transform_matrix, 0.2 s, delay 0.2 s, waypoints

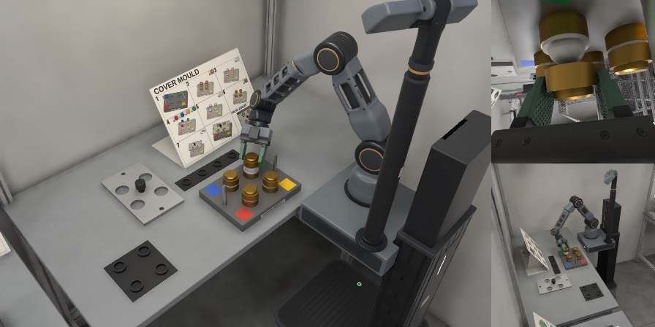R 401 190 985, -34 62 -71, -87 -49 0, 54. Base. Camera -421 1027 1967, 54 -53 -65, -70 -72 1
matrix: 0.345 -0.874 -0.343 0.401 -0.617 -0.486 0.618 0.190 -0.707 -0.002 -0.707 0.985; gripper: 0.054
base: 0.000 0.000 0.000

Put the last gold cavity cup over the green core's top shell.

matrix: 0.337 -0.881 -0.334 0.400 -0.623 -0.474 0.623 0.190 -0.706 -0.002 -0.708 0.962; gripper: 0.044
